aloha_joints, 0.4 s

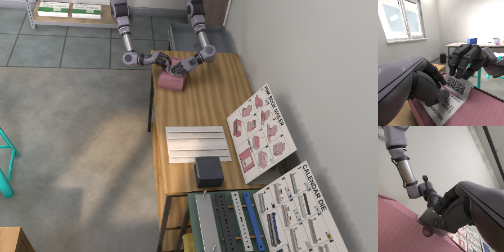R joints -1 -3 55 -63 70 44, 437 -31 903, 49 75 -44, 22 38 90, 18, tips 15 30 125, 22 63 125, 5 63 125, -11 40 66, -27 38 59. L joints 25 -1 40 -114 78 106, 474 -2 886, -36 -52 -77, -50 81 -31, 12, tips 18 -34 124, 22 -62 126, 5 -62 126, -11 -40 66, -27 -38 60. Torso joints 579. Base. Camera 1795 -677 2039, -57 37 -73, 40 90 14
[0.434, -0.018, 0.701, -1.987, 1.361, 1.842, 0.13, 0.018, -0.034, 0.124, 0.022, -0.062, 0.126, 0.005, -0.062, 0.126, -0.011, -0.040, 0.066, -0.027, -0.038, 0.060, -0.012, -0.051, 0.957, -1.102, 1.227, 0.766, 0.19, 0.015, 0.030, 0.125, 0.022, 0.063, 0.125, 0.005, 0.063, 0.125, -0.011, 0.040, 0.066, -0.027, 0.038, 0.059, 0.579, 0.000, 0.000, 0.000]

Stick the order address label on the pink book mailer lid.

[0.434, -0.020, 0.683, -1.985, 1.347, 1.819, 0.26, 0.002, -0.021, 0.125, 0.022, -0.062, 0.126, 0.005, -0.062, 0.126, -0.011, -0.040, 0.066, -0.027, -0.038, 0.060, -0.024, -0.044, 0.979, -1.101, 1.226, 0.777, 0.18, 0.014, 0.031, 0.124, 0.022, 0.064, 0.125, 0.005, 0.063, 0.125, -0.012, 0.040, 0.065, -0.027, 0.038, 0.059, 0.578, 0.000, 0.000, 0.000]
